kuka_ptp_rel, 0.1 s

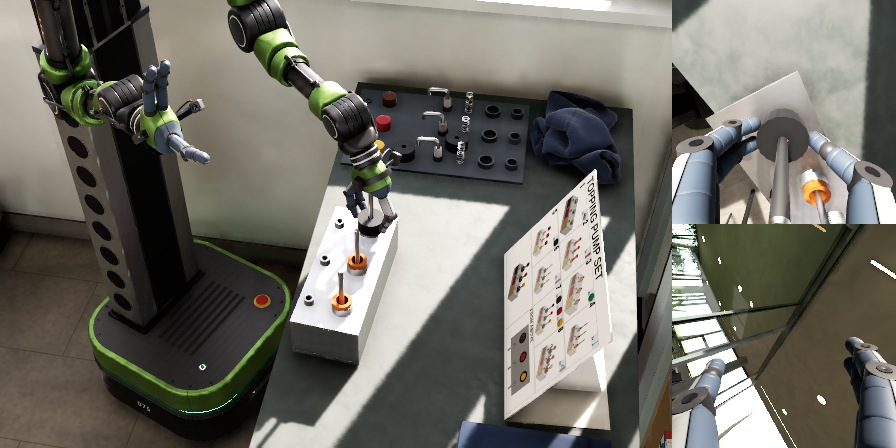R joints 21 -18 142 3 -30 -3, 491 -375 628, 68 -24 69, -65 24 72, 126, tips 0 -75 146, 12 74 147, -12 74 147. L joints -24 17 75 -8 -53 -168, 598 0 139, 0 0 -100, 97 -25 0, 50, tips 0 34 145, 12 -33 146, -12 -33 146. Torso joints 791. Base. Camera 1338 -1191 1551, -40 58 -71, 84 55 -3

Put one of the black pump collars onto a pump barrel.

R: PTP_REL {A1 0.04, A2 0.00, A3 -0.01, A4 0.08, A5 0.00, A6 -0.06}
L: PTP_REL {A1 -0.79, A2 1.64, A3 -2.19, A4 -5.90, A5 -4.19, A6 11.80}
L: GRIP(57.5)
L: SET_thumb({thumb_x 0.0, thumb_y 1.8, thumb_z 0.0})
L: SET_middle({middle_x 0.0, middle_y -1.3, middle_z 0.0})
